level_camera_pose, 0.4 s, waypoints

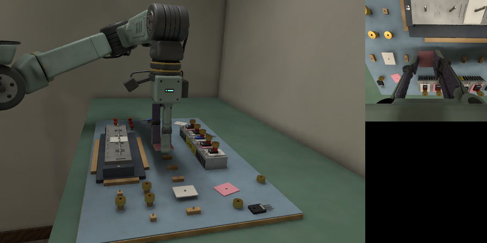R -33 211 535, 0 100 0, -27 0 96, 34. Base. Camera 292, 1 29 96, 100 -5 0
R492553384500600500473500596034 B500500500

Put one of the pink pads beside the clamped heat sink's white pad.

R473546387500600500474500597029
